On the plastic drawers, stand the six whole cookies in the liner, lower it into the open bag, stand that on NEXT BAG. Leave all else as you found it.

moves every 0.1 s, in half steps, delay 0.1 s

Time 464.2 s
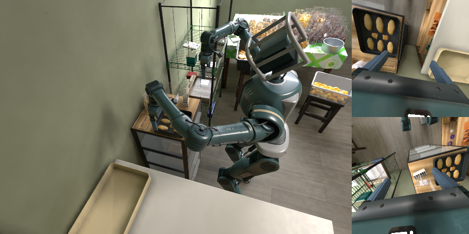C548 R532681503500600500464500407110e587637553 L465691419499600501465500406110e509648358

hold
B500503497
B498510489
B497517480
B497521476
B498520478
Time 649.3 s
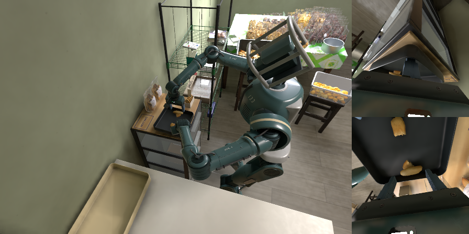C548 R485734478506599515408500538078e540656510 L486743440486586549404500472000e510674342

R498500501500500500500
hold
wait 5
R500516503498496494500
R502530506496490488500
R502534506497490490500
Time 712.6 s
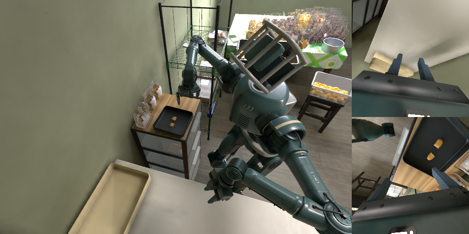C548 R502708471495599514406500466110e520651537 L517708325458591492518500402042e603667290

hold
hold
hold
hold
hold
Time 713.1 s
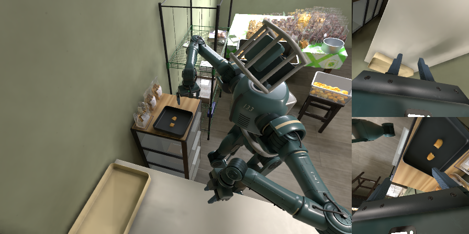C548 R502708471495599514406500466110e520651537 L517708325458591492518500402042e603667290

done
